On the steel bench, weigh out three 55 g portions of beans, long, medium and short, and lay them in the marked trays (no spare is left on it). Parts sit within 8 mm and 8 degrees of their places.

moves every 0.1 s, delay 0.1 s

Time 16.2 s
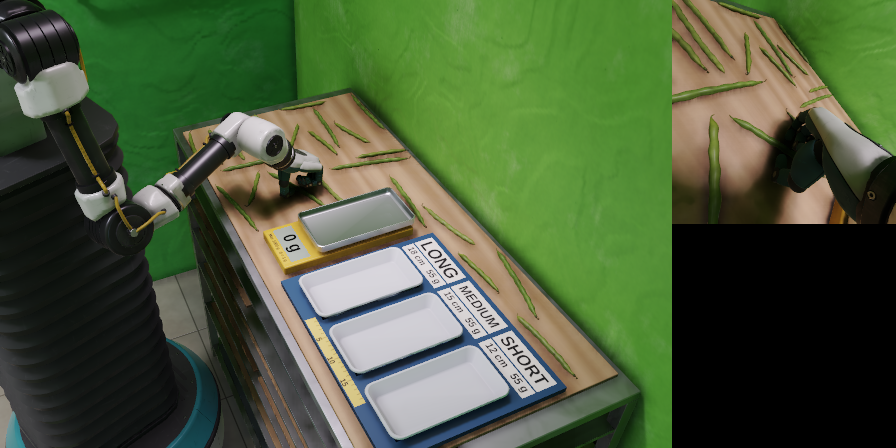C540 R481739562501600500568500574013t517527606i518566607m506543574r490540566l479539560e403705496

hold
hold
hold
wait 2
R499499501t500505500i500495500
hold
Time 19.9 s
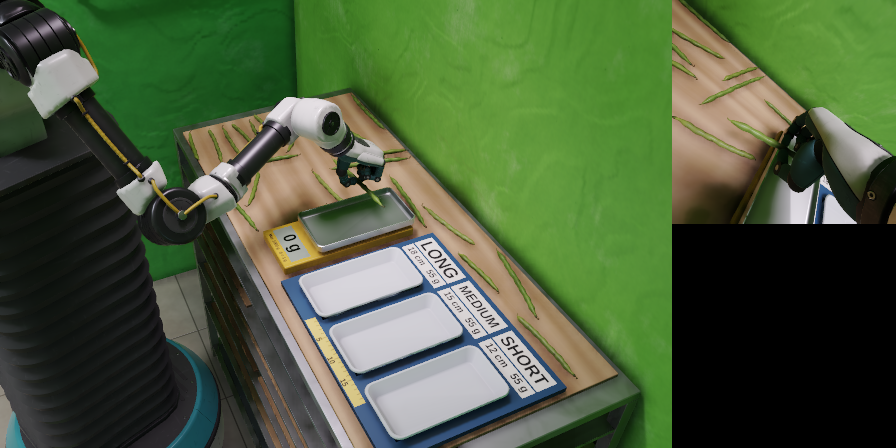C540 R516720543499600500588501548000t518535606i519555608m506544566r490541559l478541554e433689483

R528508484500508499500
R516516491500505499500
R506518497
R500513499
R498507500
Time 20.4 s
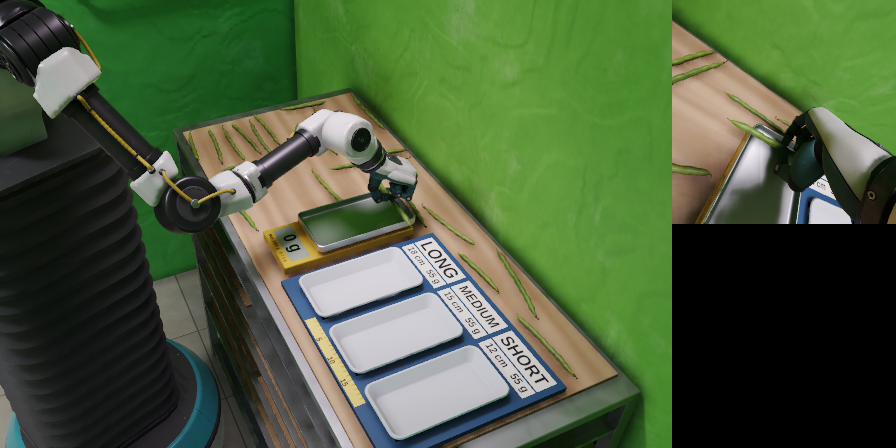C540 R530725535500600501593500537000t518535606i519555608m506544566r490541559l478541554e437687487

hold
hold
Ri500497498m500501500
Rt500502499i500498499
Rt500499500i500501500m500499500
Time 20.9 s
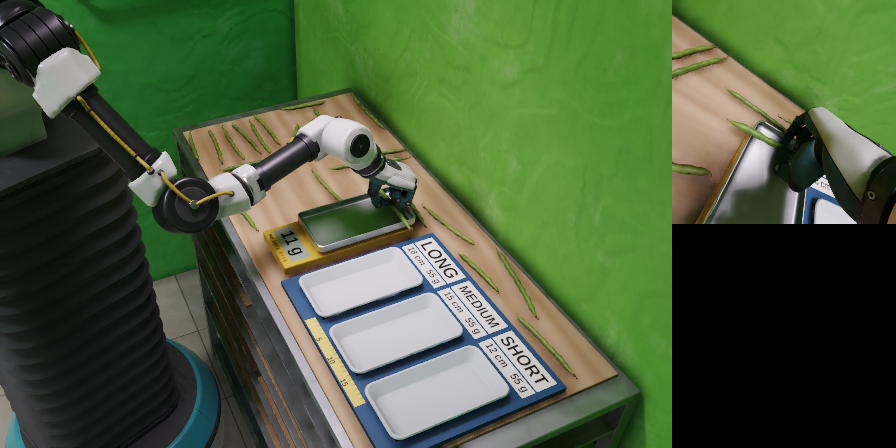C540 R530727535500600500593500537000t518535606i519555608m506544566r490541559l478541554e436687487

Rt500497500i500503500m500499500
Rt500495502i500504500
Rt500494502i499508500m500500502r500500502l500500501
Rt500498500m500500505r500499504
Ri499504500m500500506r500499505l501498503
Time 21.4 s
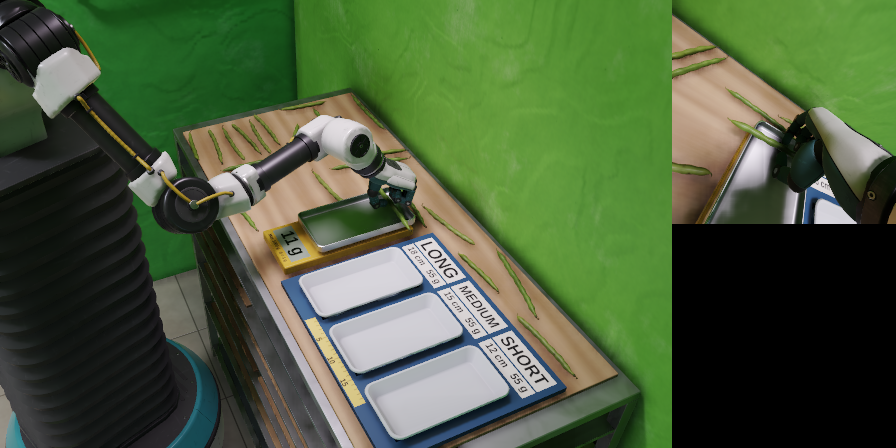C540 R530727535500600500593500537007t518530608i519560608m506543567r490541559l478541554e436687487

Rm500500505r500500504l501498504
R493491501r500500502
R485480502500499500500r500500502
R469479503500498500500l500500502
R451487504499496500500
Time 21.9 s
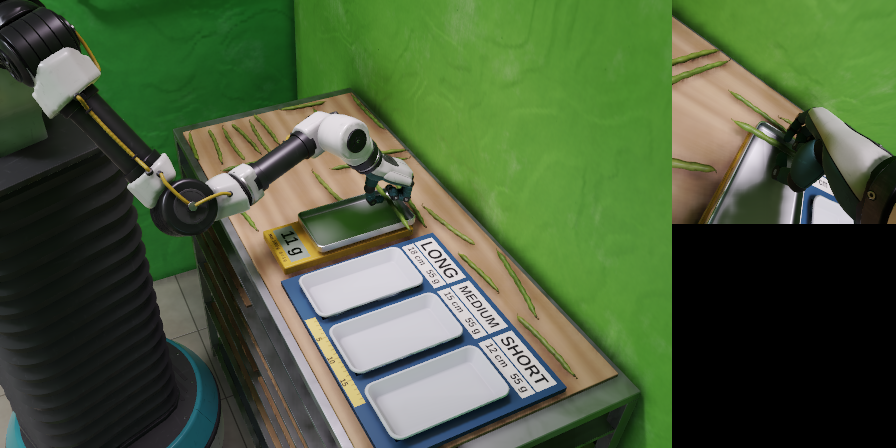C540 R527724535500600501593500538009t518530607i518564608m506543573r490540565l479539558e436687484

R440495505499495500500m500501501
R437498505500494501500
R436500506501494501500
R437500507500495501500
R437501507500495501500
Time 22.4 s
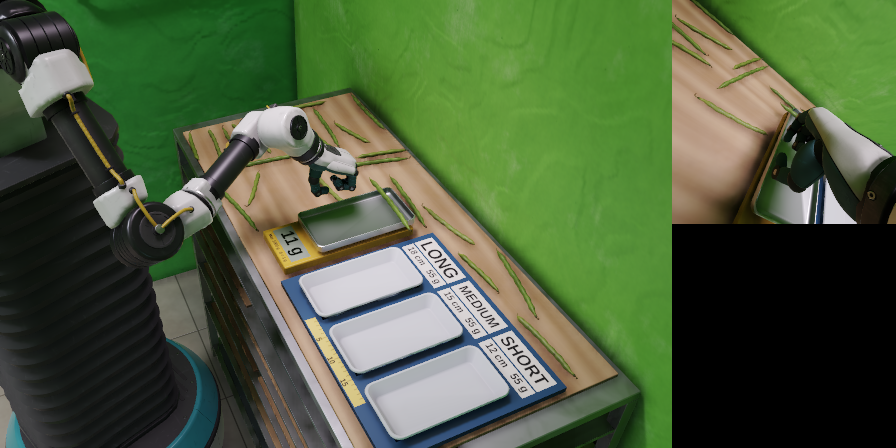C540 R497721537501600500589499546009t518530607i518564608m506544574r490540566l478539560e423687466

R437501507500494501500
R438502507500494501500
R441503507500495500500
R449510507500496500500
R460517506500497501500
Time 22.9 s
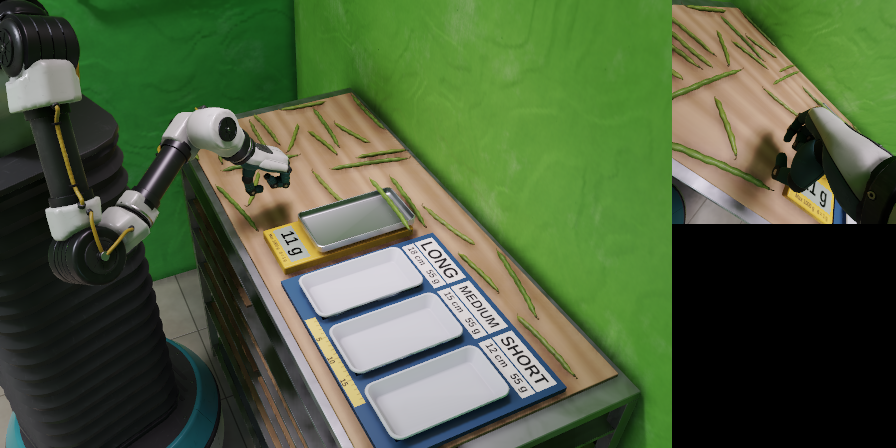C540 R464722540500600500584499554009t518530607i518564608m506544574r490540566l478539560e395697467

R475522504499497501500
R490524502
R499518501
hold
hold
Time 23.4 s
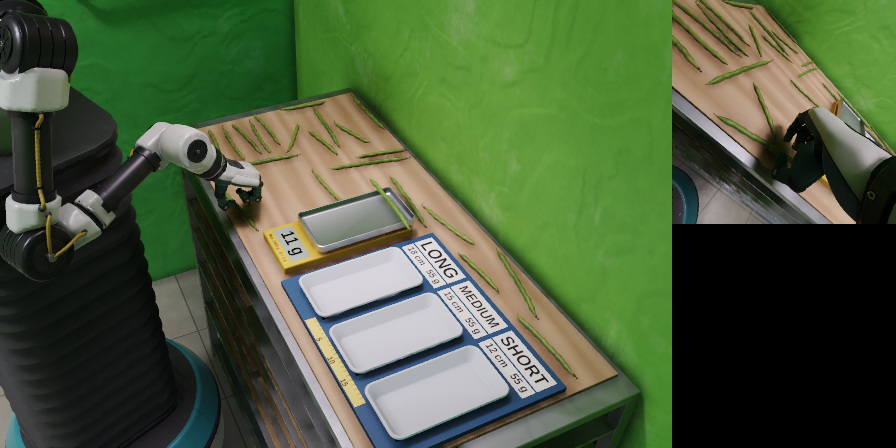C540 R452733541500600500582500557009t518530607i518564608m506544574r490540566l478539560e374702476

R499499502
hold
R500503502
R500510502500501500500
R499513502
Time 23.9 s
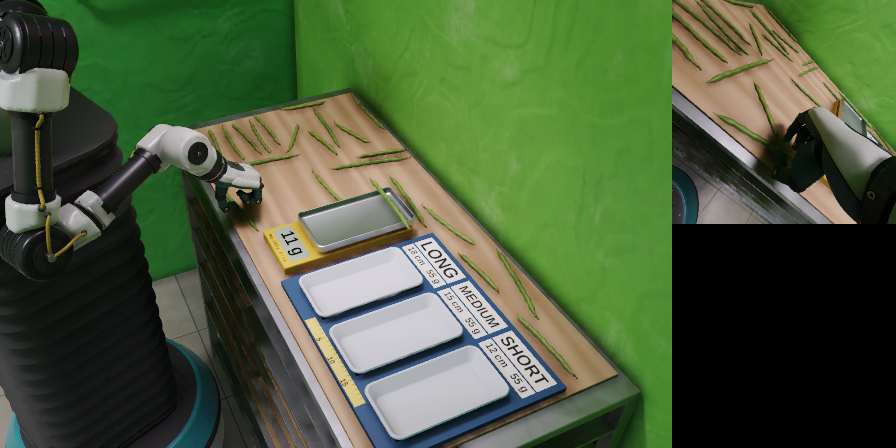C540 R452734541500600500582500557009t518530607i518564608m506544574r490540566l478539560e373702477

R499512502
R500507502
R500503501
hold
hold
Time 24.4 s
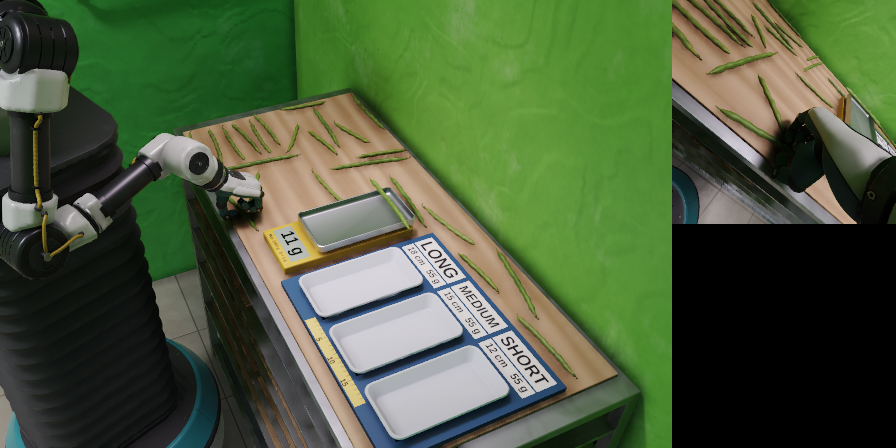C540 R452739542500600500582500557009t518530607i518564608m506544574r490540566l478539560e371702478

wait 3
R501499502
hold
hold
Rt500501500i500499500
Rt500505500i500495500
hold
Ri501495500
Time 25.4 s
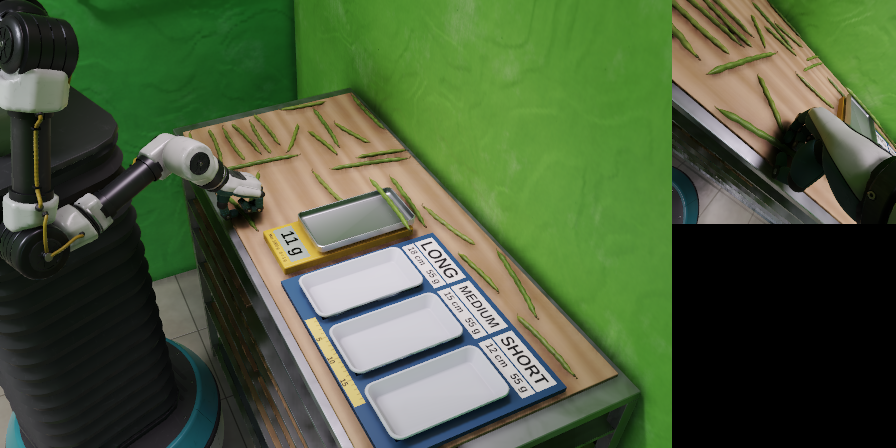C540 R452739542500600500582500557005t518533607i518561608m506544574r490540566l478539560e372702478

Rt500502500i501495500
Ri501495500
Rt500502500i500495500
Rt500499499i500499499m500500499l500500499
Rt500501498i500498498m500500497r500500497l501500497
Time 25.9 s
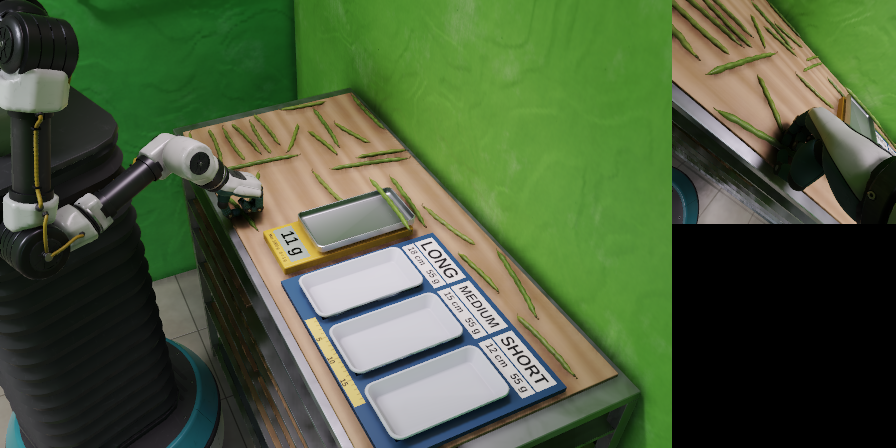C540 R452739542500600500582500557000t518535607i519556609m506544574r490540566l478539560e372702478

R500496501
R500489501t500504499i500497499m500500497r500500497l501500497
R500482501m500500497r500500497l500500498
R500479502m500500497l500500498
R500484502i501497499m500500497r500501498l500501498
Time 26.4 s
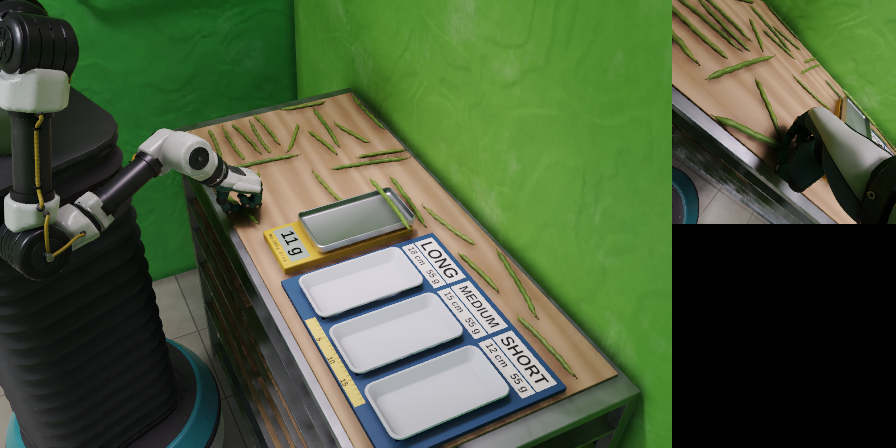C540 R452735542500600500583500556000t517535606i519555608m506544570r490540562l479539556e373702478

R499492501i501496498m500500497r500501498
R499498501l500501499
hold
hold
R504491501501500500500
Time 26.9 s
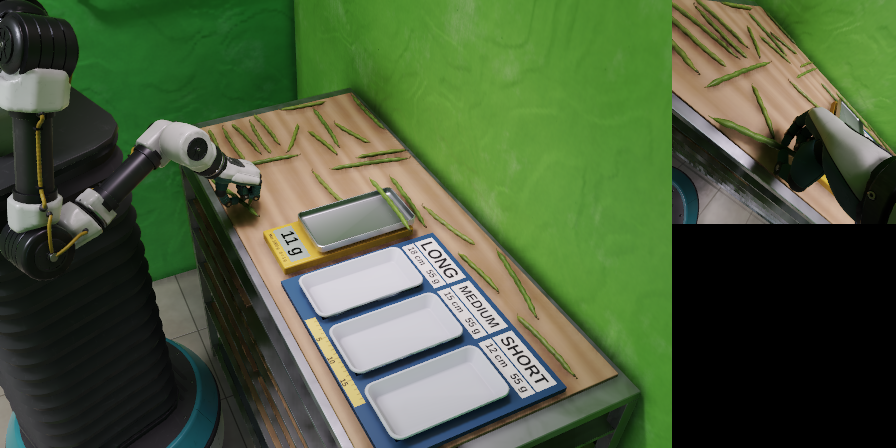C540 R452731542500600500582500557000t517535607i519555608m507544566r490541560l478541554e374702478

R511479499501501499500
R524476496501503498500
R537482493502504498500
R547488491503505497500
R552492489503506496500
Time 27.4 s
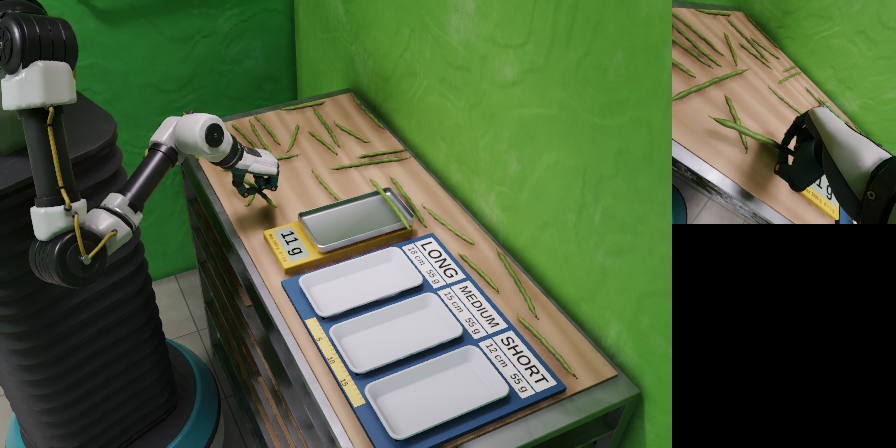C540 R467722538503600503585496552000t517535607i519555608m507544566r490541560l478541554e400692460

R556492488503506495500
R558492488503506495500
R559492489503507495500
R559492489503507494500
R558493488502506494500
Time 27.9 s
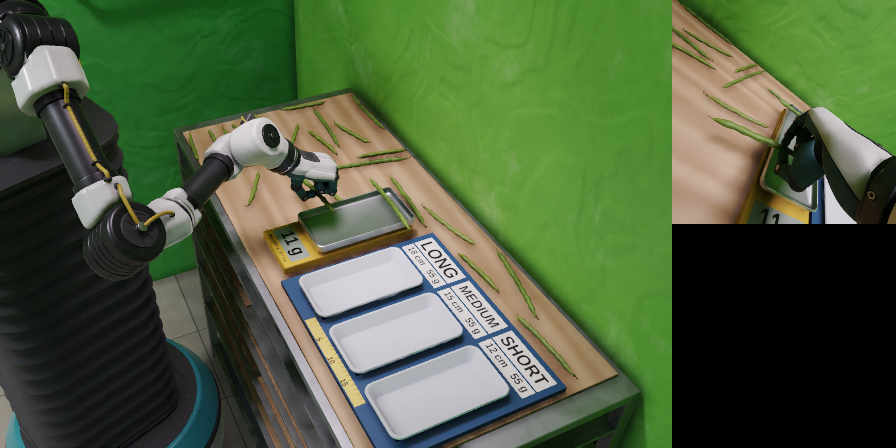C540 R499719532512599508590486541000t517535607i519555608m507544566r490541560l478541554e424674452

R555496488502506495500
R549501490502506495500
R536511493501504496500
R523518496501503497500
R510520499
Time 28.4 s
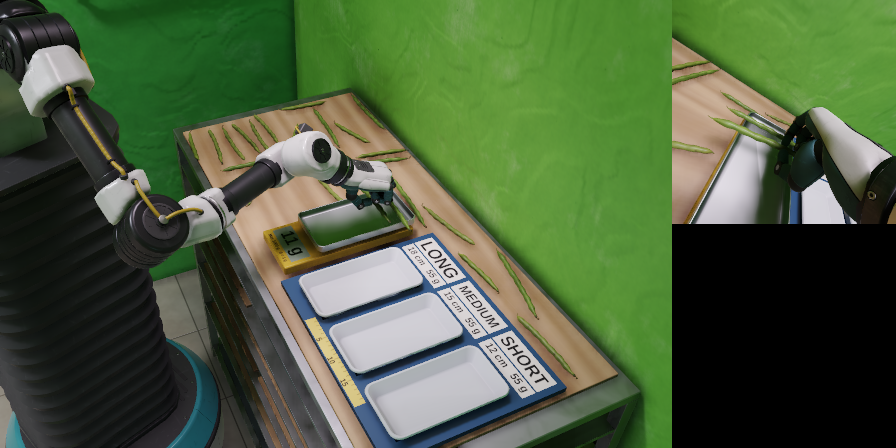C540 R523722527519598510592478532000t517535607i519555608m507544566r490541560l478541554e428680462

R501517501
R498509501t501503498r500501499
hold
hold
hold
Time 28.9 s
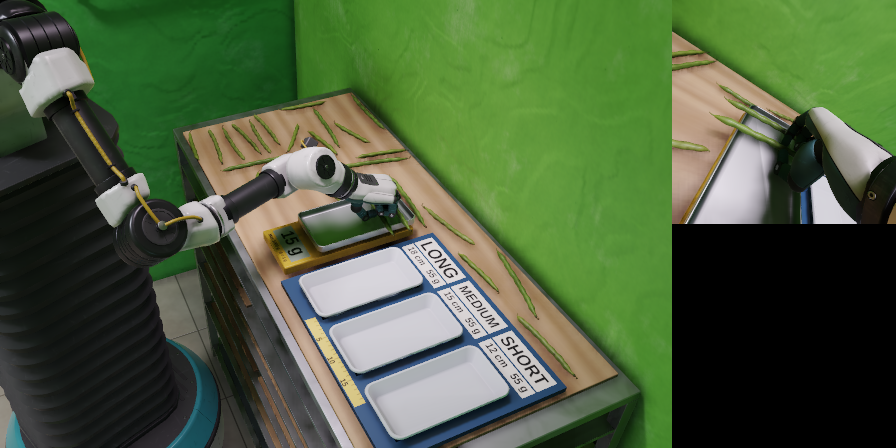C540 R524727527520597510592478532000t518535606i519555608m507544566r490542559l478541554e427684465

hold
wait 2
R498498500t501502499i500498499
Rt500501500i500499500
Rt500499500i500501500
Rt500496502i500504500
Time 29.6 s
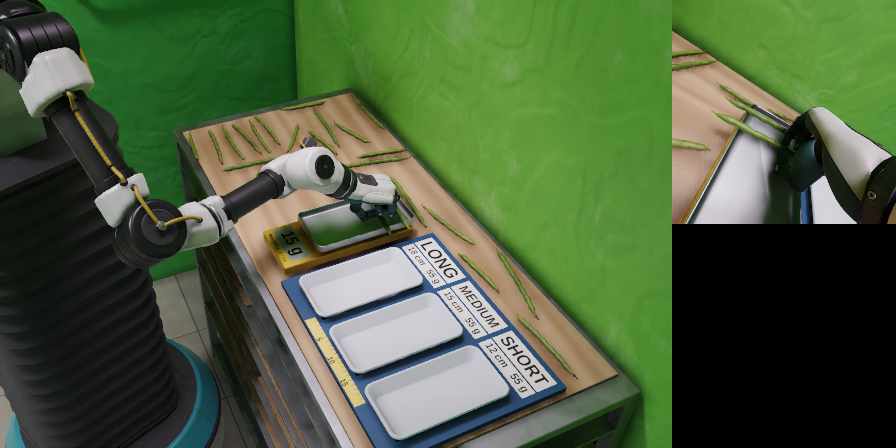C540 R523727526520597510592478532000t518535606i519555608m507544566r490542559l478541554e426684465

Rt500494501i500507499
Rt500494500i499508500m500500504r500499503l500500502
Rt500499499i499505500m500500506r500498503
Rm500500506r500498504
R500496503499499500500r500499503l500500502
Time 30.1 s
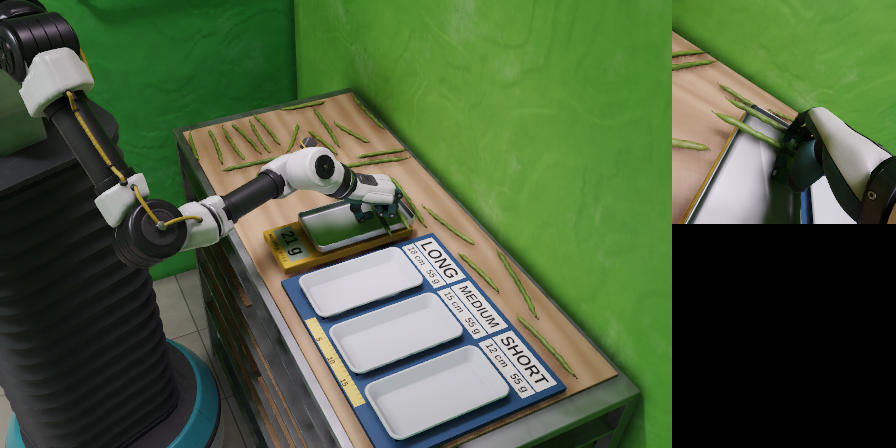C540 R523727526520597510592478532010t518529607i518564608m507544571r490540562l478540555e426684465

R499486510498494499500m500500502
R498478520497488498500r500500502l500500502
R498482533494480497500
R498490543492473496500r500501502l501499502
R498496548492470495500
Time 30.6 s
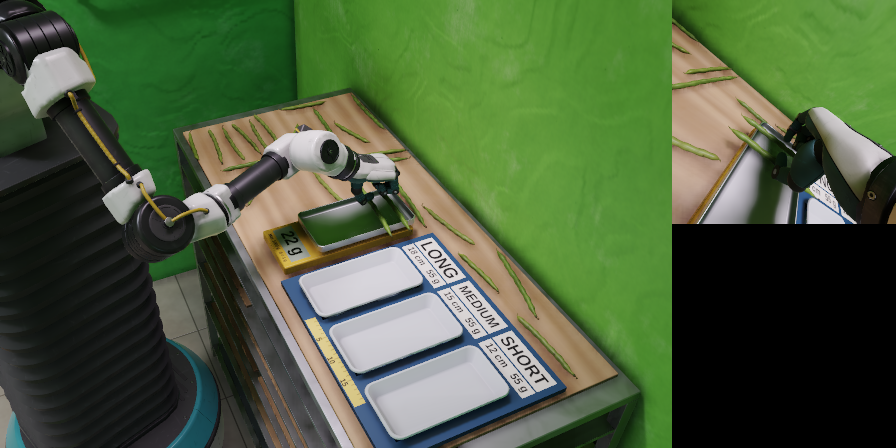C540 R523720539522597508578478558009t518530607i518564608m507544574r490540565l478540558e430686473

R498498547493469493500
R497499547494469492500
R497499546495469492500
R497499546496469491500
R497499546497469490500
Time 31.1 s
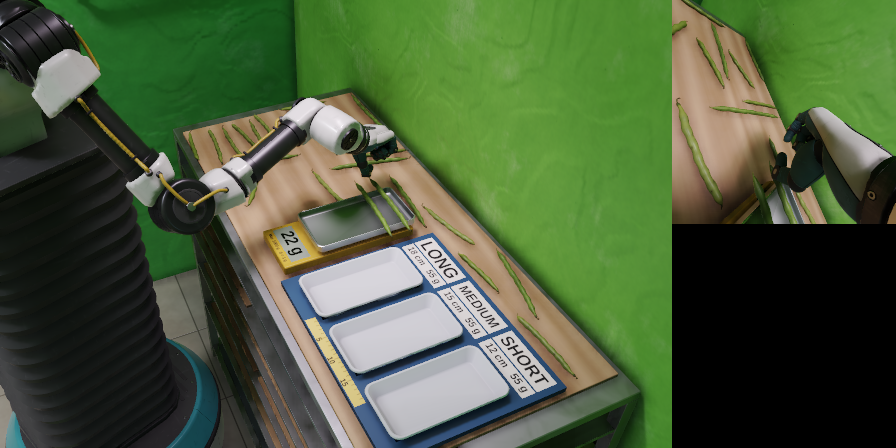C540 R522720565530595512530478593009t518530607i518564608m507544574r490540566l479539559e435690495

R497501545498470490500
R498504542499471490500
R498511536500475492500
R498517528500480493500
R497521515500489496500
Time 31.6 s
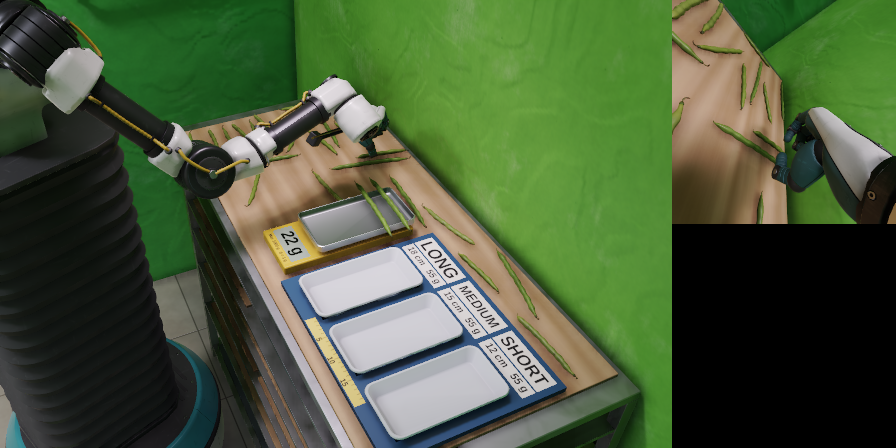C540 R522725585534590526483479596009t518530607i518564608m507544574r490540566l479539559e441687512

R498520504
R498512500
hold
hold
hold
hold
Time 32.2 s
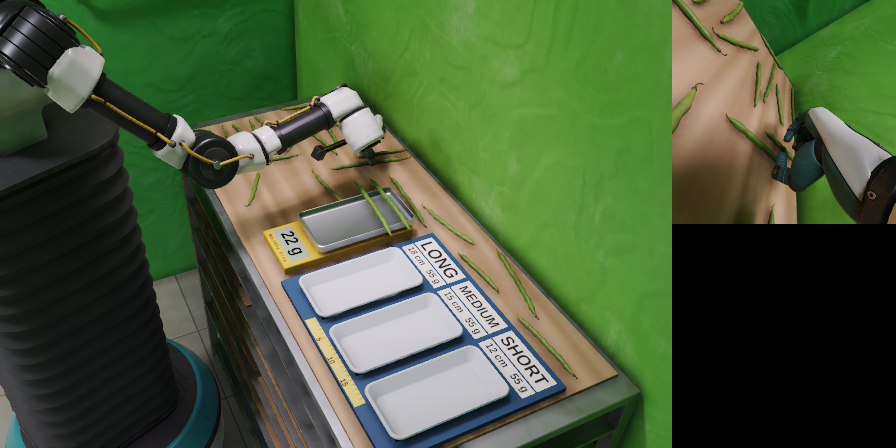C540 R522732588535590528477480595009t518530607i518564608m507544574r490540566l479539559e442685518

R499498499
hold
hold
R498497500
hold
hold
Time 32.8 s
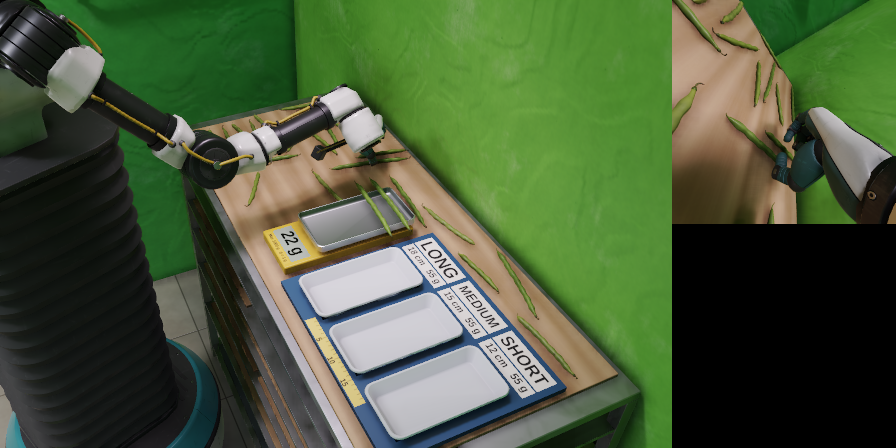C540 R522732588535590528477479595009t518530607i518564608m507544574r490540566l479539559e442685518

R499503499
R499510499
R499512499
R499510500
R498506500
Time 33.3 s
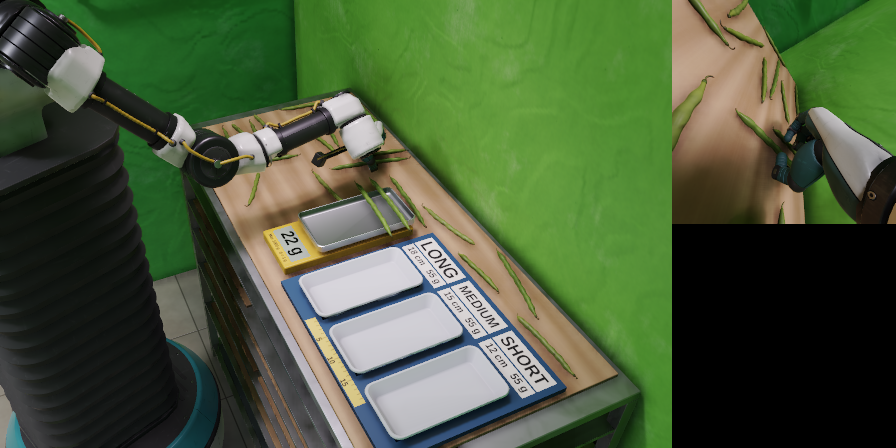C540 R522736587535590528477480595009t518530607i518564608m507544574r490540566l479539559e442685519

hold
hold
R498499500
Rt500501500i500499500
Rt500504500i500495500
hold
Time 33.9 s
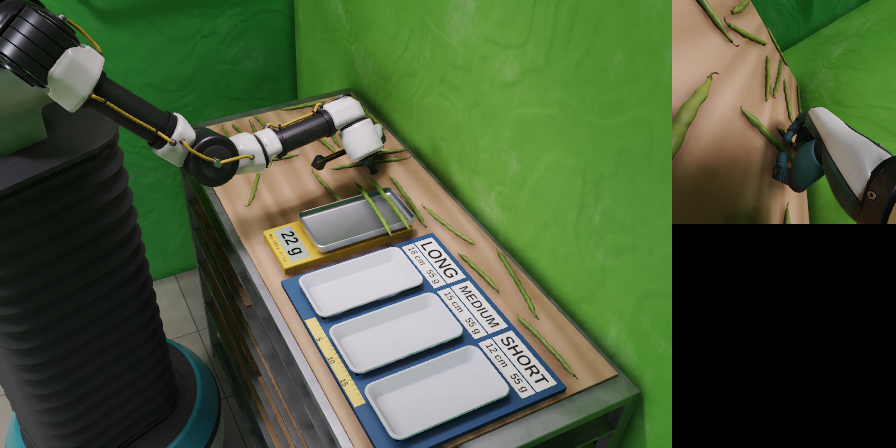C540 R522738587535590528477480595008t517531606i518564608m507544574r490540566l479539559e442685519

Rt500504500i500495500
Ri501495500
Ri501495500
Rt501497500i501495500
Rt500498500i500499499
